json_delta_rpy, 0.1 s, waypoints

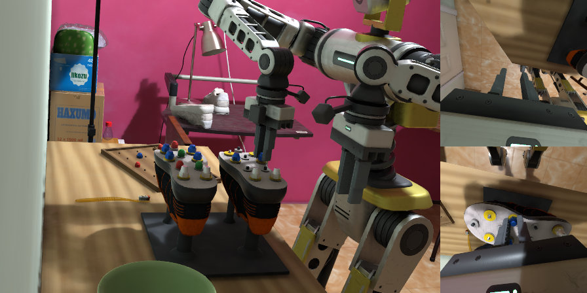R 297 1 991, 0 0 -100, -29 96 0, 16. L 330 359 1047, 0 0 -100, -14 -99 0, 30. Base. Camera 892 1043 1350, -41 -87 -28, -91 39 12

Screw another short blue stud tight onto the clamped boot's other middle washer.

{"right": {"position": {"x": -0.5, "y": -0.5, "z": -0.2}, "rotation": {"roll": 0.0, "pitch": 0.0, "yaw": -15.3}, "grip": 0.06}, "left": {"position": {"x": 0.0, "y": 0.5, "z": 0.2}}, "base": {"forward": 0.3, "left": 0.0, "turn_left": 0.0}}
